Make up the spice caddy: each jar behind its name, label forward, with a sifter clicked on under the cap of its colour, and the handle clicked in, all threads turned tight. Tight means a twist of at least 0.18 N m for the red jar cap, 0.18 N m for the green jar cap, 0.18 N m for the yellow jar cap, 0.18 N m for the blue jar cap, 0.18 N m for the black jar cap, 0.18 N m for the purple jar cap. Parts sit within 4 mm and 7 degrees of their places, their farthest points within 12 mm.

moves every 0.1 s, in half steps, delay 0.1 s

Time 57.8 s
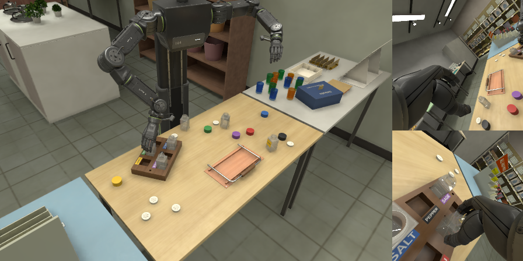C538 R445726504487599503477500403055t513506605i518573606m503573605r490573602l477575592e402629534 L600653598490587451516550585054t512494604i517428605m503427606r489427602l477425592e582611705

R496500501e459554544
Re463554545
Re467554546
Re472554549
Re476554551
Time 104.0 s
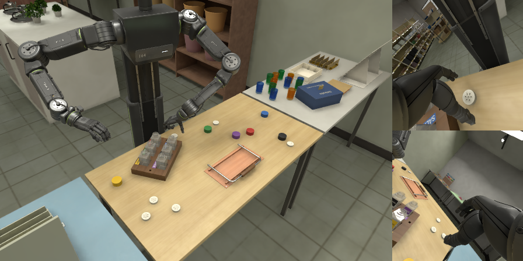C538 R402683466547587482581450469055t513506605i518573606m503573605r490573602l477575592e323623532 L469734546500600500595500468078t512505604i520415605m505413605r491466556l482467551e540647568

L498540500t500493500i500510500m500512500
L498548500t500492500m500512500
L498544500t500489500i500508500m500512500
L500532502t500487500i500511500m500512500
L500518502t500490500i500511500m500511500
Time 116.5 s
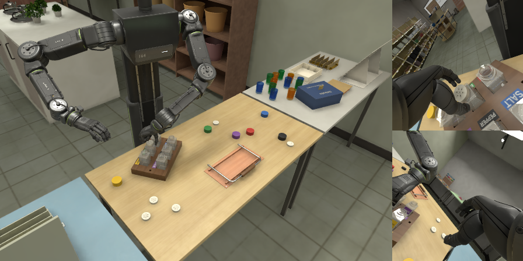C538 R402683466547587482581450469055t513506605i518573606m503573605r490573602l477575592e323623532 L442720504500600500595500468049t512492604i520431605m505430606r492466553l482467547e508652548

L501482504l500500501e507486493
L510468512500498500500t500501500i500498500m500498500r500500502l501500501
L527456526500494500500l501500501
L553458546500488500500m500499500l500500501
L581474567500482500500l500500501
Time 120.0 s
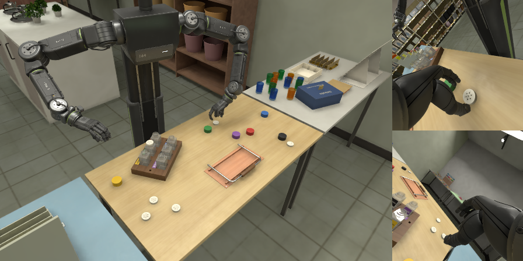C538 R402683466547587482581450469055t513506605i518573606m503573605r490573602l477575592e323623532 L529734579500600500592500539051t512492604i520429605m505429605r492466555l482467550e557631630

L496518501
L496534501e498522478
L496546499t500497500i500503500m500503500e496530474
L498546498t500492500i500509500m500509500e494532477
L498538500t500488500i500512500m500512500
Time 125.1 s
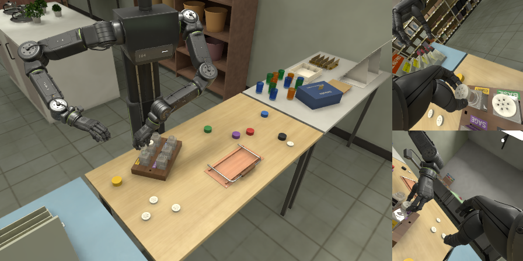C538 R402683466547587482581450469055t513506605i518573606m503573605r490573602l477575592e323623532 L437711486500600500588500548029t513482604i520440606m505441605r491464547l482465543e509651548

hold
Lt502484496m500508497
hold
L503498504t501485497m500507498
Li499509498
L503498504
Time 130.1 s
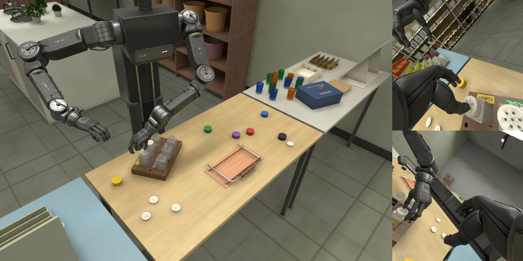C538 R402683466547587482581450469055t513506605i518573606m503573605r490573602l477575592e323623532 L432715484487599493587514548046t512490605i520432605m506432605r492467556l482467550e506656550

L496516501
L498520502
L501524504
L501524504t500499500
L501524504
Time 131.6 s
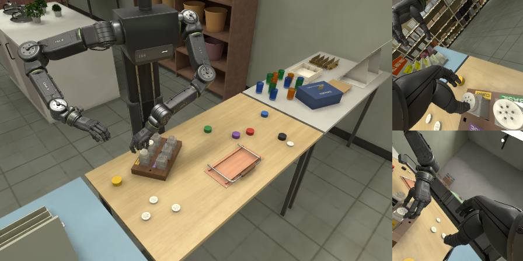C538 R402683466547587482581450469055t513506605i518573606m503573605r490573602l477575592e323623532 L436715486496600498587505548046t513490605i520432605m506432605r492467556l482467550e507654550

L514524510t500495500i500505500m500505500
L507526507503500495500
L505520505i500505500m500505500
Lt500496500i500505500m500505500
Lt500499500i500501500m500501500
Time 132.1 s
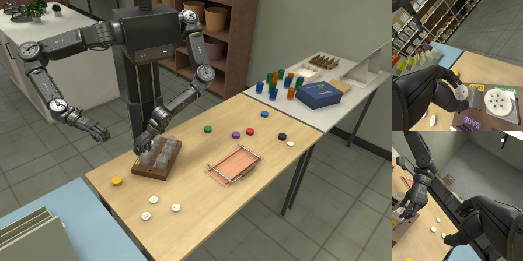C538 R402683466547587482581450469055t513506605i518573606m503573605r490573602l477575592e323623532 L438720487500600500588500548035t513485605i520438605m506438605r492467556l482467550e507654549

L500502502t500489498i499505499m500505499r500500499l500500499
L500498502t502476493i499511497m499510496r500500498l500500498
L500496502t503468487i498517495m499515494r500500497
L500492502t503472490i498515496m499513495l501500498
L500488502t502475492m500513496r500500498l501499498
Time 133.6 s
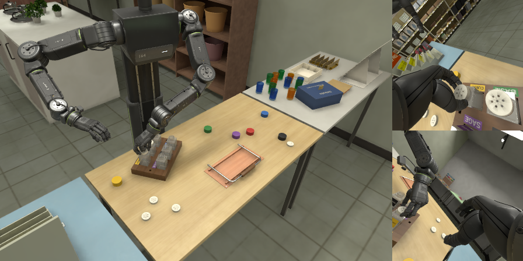C538 R402683466547587482581450469055t513506605i518573606m503573605r490573602l477575592e323623532 L438719487500600500588500548030t513483604i520440605m505440605r492465549l482465544e507654549

L501506504t501485497i499508498m500506498
L501508504t500495499i500503499m500502499
L501508504t500501500i500499500m500499500r500500501
Lt500502500i500498500m500498500
Lt500502500i500498500m500498500
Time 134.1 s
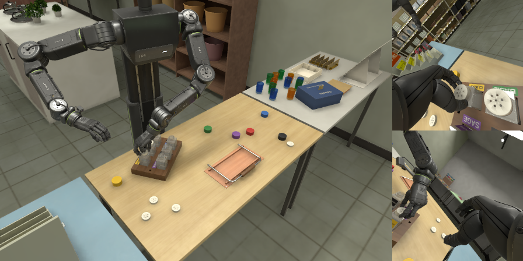C538 R402683466547587482581450469055t513506605i518573606m503573605r490573602l477575592e323623532 L438720487500600500588500548033t512484604i520438605m505439605r492465549l482465544e506655550

Lt500503500i500497500m500497500
Lt500506500i500494500m500494500r500500501l500500501
Lt500506500i500494500m500493500r500501503l500500502
Li500495500r500501504l500502504
Lr500501504
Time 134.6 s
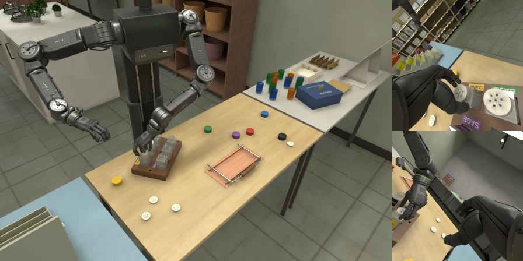C538 R402683466547587482581450469055t513506605i518573606m503573605r490573602l477575592e323623532 L438720487500600500588500548046t512490604i520431605m505431605r492466552l482466546e506655550

Lr500500503l500500502
Ll500500501
Lr500500501l500500501
Ll501501502
hold
Re500504500 L500498502e501502496
R501496504 Le503506495
Re496510503 Le507510495
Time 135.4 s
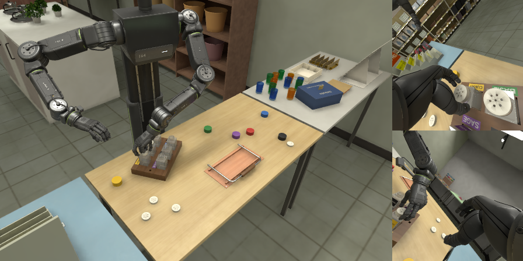C538 R402683466547587482581450469055t513506605i518573606m503573605r490573602l477575592e323624532 L437720487500600500588500548048t512491604i520430605m505431605r492466555l482468550e507655549

Re497514505 Le507514495
Re497516505 Le509516494
Re495522507 Le511518494
Re496532511 Le511522494
Re496542515 L501496504e513524494
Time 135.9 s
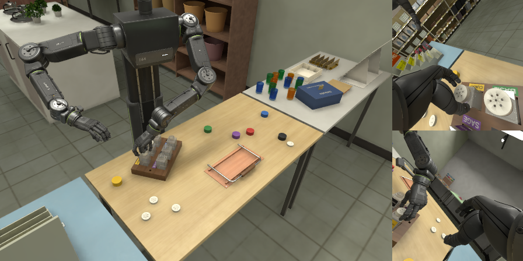C538 R402683466547587482581450469055t513506605i518573606m503573605r490573602l477575592e322627534 L438720487500600500588500548048t512491604i520430605m505431605r492466555l482468550e509658548

Re495548517 Le513526492
Re497552517 Le515528491
Re497556517 Le515530491
Re496558515 Le512530490
R500496502e498558513 Le512530490
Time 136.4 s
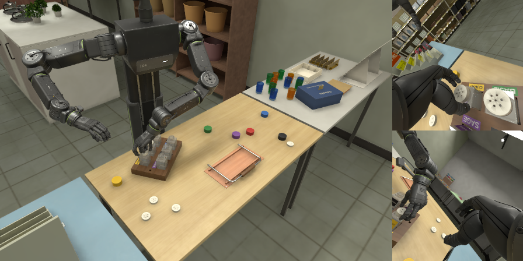C538 R402683466547587482581450469055t513506605i518573606m503573605r490573602l477575592e321637537 L438720487500600500588500548048t512491604i520430605m505431605r492466555l483468550e512664547

Re498558513 Le510532490
Re497558509 Le510532490
Re499558506 Le510532490
Re499556504 Le510532490
Re499556504 Le508532490
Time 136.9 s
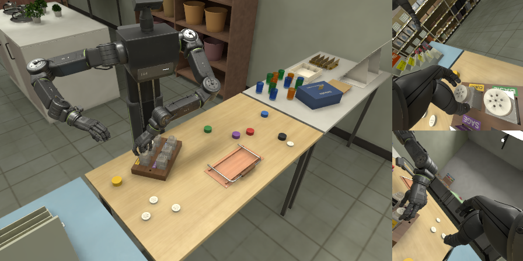C538 R402683466546587482581450469055t513506605i518573606m503573605r490573602l477575592e321649540 L438720487500600500588500548048t512491604i520430605m505431605r492466555l482468550e515670545

Re498554502 Le508530490
Re500552500 Le506530489
Re500550498 Le506530489
Re499552496 Le504530489
Re499550494 Le504530489
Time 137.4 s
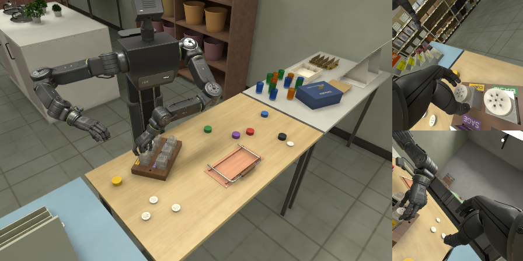C538 R402683466546587482581450469055t513506605i518573606m503573605r490573602l477575592e320659540 L438720487500600500588500548048t512491604i520430605m505431605r492466555l483468550e517676543

Re501552494 Le504530489
R503500504e501550492 L501500504e502530489
Re501550492 Le502528489
Re500548490 Le502528489
Re500544490 L500500502e501526492
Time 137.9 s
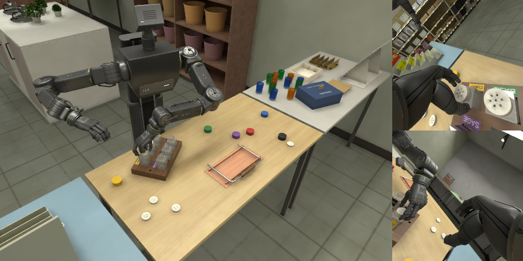C538 R402683466546587482581450469055t513506605i518573606m503573605r490573602l477575592e321669539 L438720487500600500588500548048t512491604i520430605m505431605r492466555l483468550e518682542

Re502540489 Le499522492
Re503532491 Le499518494
Re501526492 Le499516494
R501500504
Re501518494 L501500504e499512496
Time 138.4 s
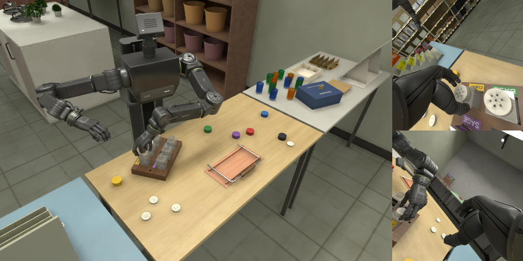C538 R402683466546587482581450469055t513506605i518573606m503573605r490573602l477575592e321676537 L438720487500600500588500548048t512491604i520430605m505431605r492466555l482468550e518686540

hold
hold
hold
hold
L503488504
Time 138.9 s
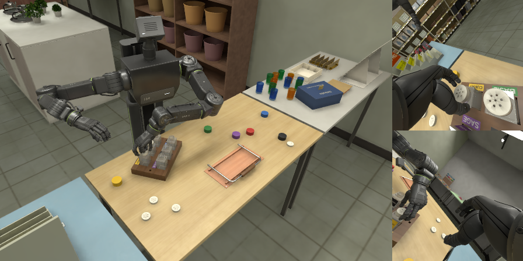C538 R402683466547587482581450469055t513506605i518573606m503573605r490573602l477575592e321677537 L438720487500600500588500548048t512491604i520430605m505431605r492466555l483468550e518687540

L509476505500496500500t500502500i500498500m500498500
L528462509500490500500
L555460515500482500500i500499500
L591470523500470500500
L621486530500460500500
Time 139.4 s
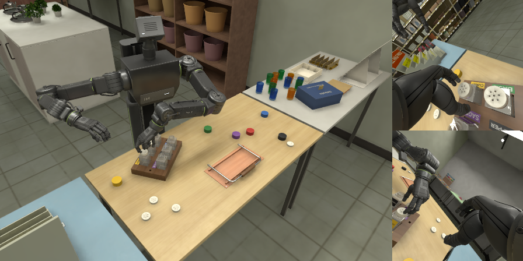C538 R402683466547587482581450469055t513506605i518573606m503573605r490573602l477575592e321677537 L445714489500600500583500555051t512493604i520429605m506429605r492466555l482468550e525684543

L642502534500454500500
L652510537500450500500
L655514538500448500500
L657516540500448498500
L657516540502448498500
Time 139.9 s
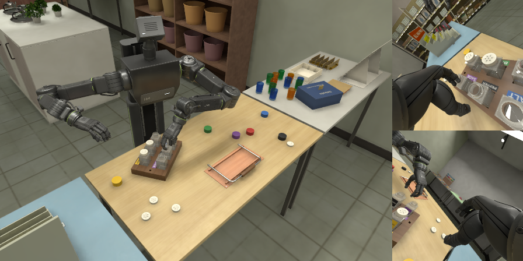C538 R402683466547587482581450469055t513506605i518573606m503573605r490573602l477575592e321677537 L474716496499600499560501580052t512493604i520429605m506429605r492466555l482468550e545686561

L657516538502448498500e574494613
L657516538502448500500
L657516538500448500500
R500498502 L657514540500448500500
L657514540500448500500
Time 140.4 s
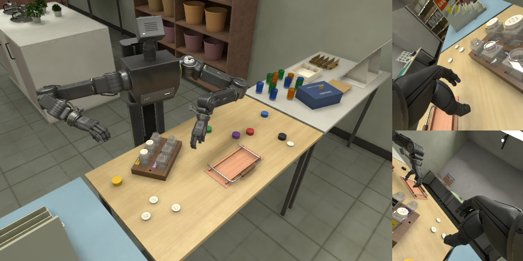C538 R402683466547587482581450469055t513506605i518573606m503573605r490573602l477575592e321677537 L505719503499600500528501596052t512493604i520429605m506429605r492466555l482468550e558685584

L657516540502448498500
L657516538502448498500
L657514538500448498500
L657514538500448498500
L657514538500448498500e506480572
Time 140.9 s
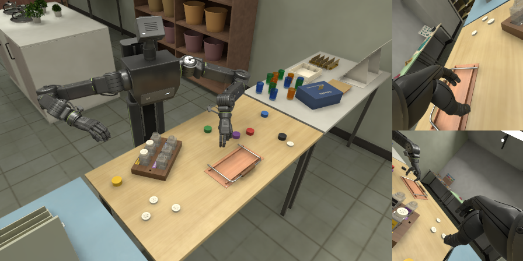C538 R402683466547587482581450469055t513506605i518573606m503573605r490573602l477575592e321677537 L540722511500600500489500599052t512493604i520429605m506429605r492466555l483468550e562683604

L655516538500448500500e504478560
L655516538500448500500
L655514538500448500500
L655514538500448498500
L655514538500448498500
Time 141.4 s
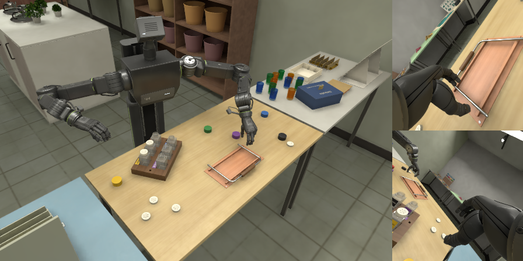C538 R402683466547587482581450469055t513506605i518573606m503573605r490573602l477575592e321678537 L568725518499600500457500590052t512493604i520429605m506429605r492466555l482468550e562680614

L655514538500448498500
L655514538502448498500
L655514538502448498500
L655514538500448498500
L654516536500448498500e502506463
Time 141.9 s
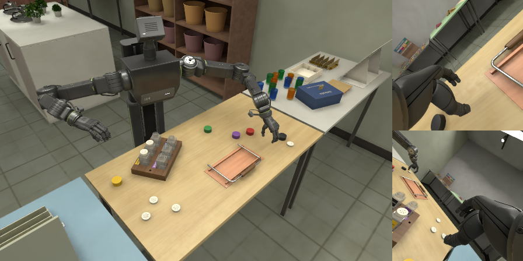C538 R402683466547587482581450469055t513506605i518573606m503573605r490573602l477575592e321678537 L602728526499600500426500567052t512493604i520429605m506429605r492466555l482468550e562680614

L650516537500450498500e503506449
L635514531500454498500
L614514527500462498500
L580518519500472498500
L551520512500482498500
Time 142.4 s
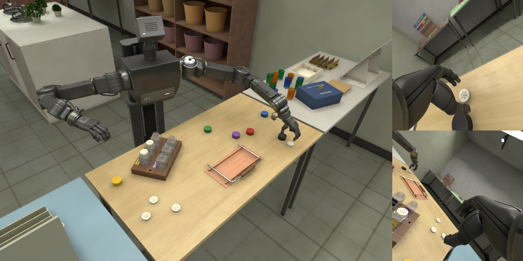C538 R402683466546587482581450469055t513506605i518573606m503573605r490573602l477575592e321677537 L625731532499600500411499545052t512493604i520429605m506429605r492466555l482468550e562682605

L523516506
hold
hold
hold
hold
hold
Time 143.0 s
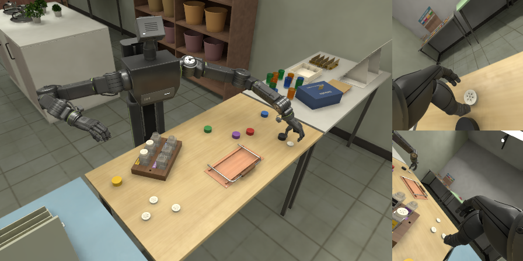C538 R402683466547587482581450469055t513506605i518573606m503573605r490573602l477575592e321678537 L628734532500600500409500542052t512493604i520429605m506429605r492466555l482468550e562683603

hold
L498500498
hold
hold
L498498500
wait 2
L498506502
L498516502
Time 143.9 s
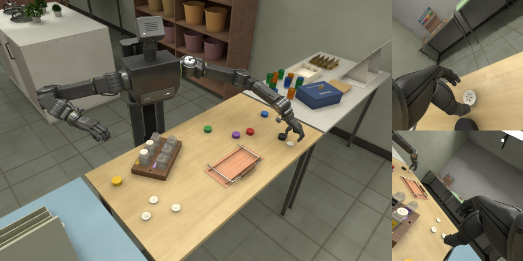C538 R402683466547587482581450469055t513506605i518573606m503573605r490573602l477575592e321677537 L628734532500600500409500542052t512493604i520429605m506429605r492466555l482468550e562683602

L498534502
L498546502t500497500i500503500m500503500
L496546503t500491500i500509500m500508500
L498536502t500488500i500512500m500512500
L498522500t501495500i500502500m500502500
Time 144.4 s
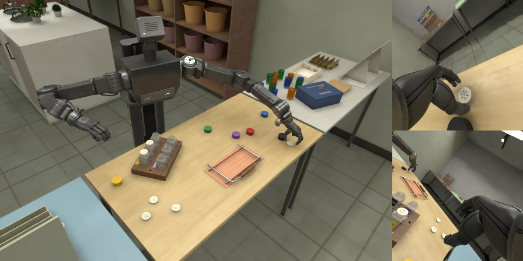C538 R402683466547587482581450469055t513506605i518573606m503573605r490573602l477575592e321678537 L628741532500600500409500542041t512488604i520434605m506434605r492466555l482468550e561686601

Lt502482497i499508499m500508498r500500499l500499499
Lt500502500i500504500m500504500r500500501l500499500
Lt501489498i499508499m500508499r500500499l500500499
Lt502473490i498515496m499514495r500500498l500500498
Lt505459480i498519493m499518492
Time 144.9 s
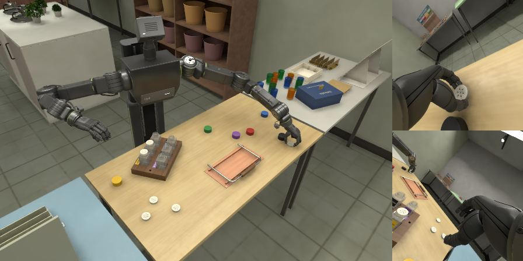C538 R402683466547587482581450469055t513506605i518573606m503573605r490573602l477575592e321677537 L628743532500600500409500542029t513482604i520441605m505440605r492466554l482467549e561686601

Lt504462482i498518494m499517493r500500497l500500498
Lt504463484i498520494m500518493l501500498
Lt503467486i497519494m500517493r500500498
Lt502472490i498516496m500515495r500500498l500500498
Lt502479494i498511497m500511497r500500498l500500498
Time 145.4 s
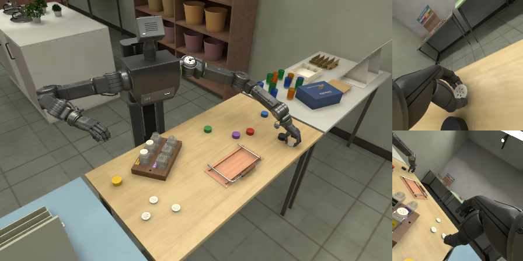C538 R402683466547587482581450469055t513506605i518573606m503573605r490573602l477575592e321677537 L628743532500600500409500542028t512481604i521440605m505440605r492467550l482467545e561686601

Lt501485496i498508498m501508498r500500498
L498492502t501491498i498505499m501505499r499499498l500499498
L498482502t501493499i499504499m500504499
L488464502500508500500t501491498
L470448501500518500500t501484497i499508499m500507498r500498500l500499500
L443442500500536500500t502475492i498512497m500511496
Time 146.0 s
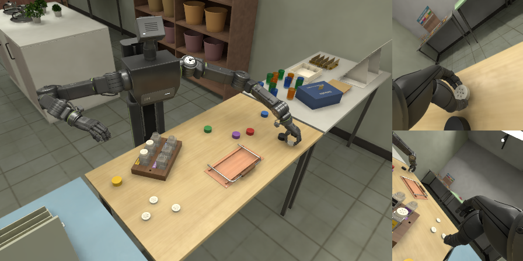C538 R402683466547587482581450469055t513506605i518573606m503573605r490573602l477575592e321678537 L626739532500600500411500545030t512482604i520440605m505440605r491465548l482466543e562685603

L412448497500554500500t503469489i498515496m500515495r500499500
L388460497500568500500t503471490m500514495r500499499
L371470496500578502500t503474491i498514496l500500499
L365476495500584502500t503476492i498513496m500512495
L361478496500586502500t502479494i498511497m500511496
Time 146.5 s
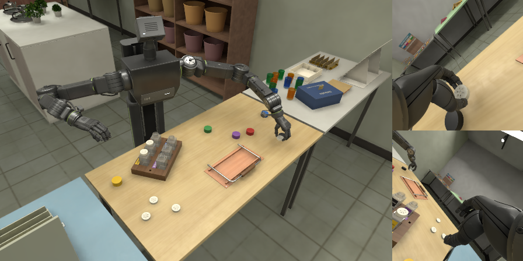C538 R402683466547587482581450469055t513506605i518573606m503573605r490573602l477575592e321677537 L606731531501600500439500579028t512481604i520440605m505440605r492464547l482465543e562680618

L361480496500586502500t502482495i498510498m500509497
L361480496500586502500t502483495i499509498e497480531
L359478494500586502500t501484496i499508498m500508498
L355478493498586502500
L351478493498586502500t501481495i498510498m500509497
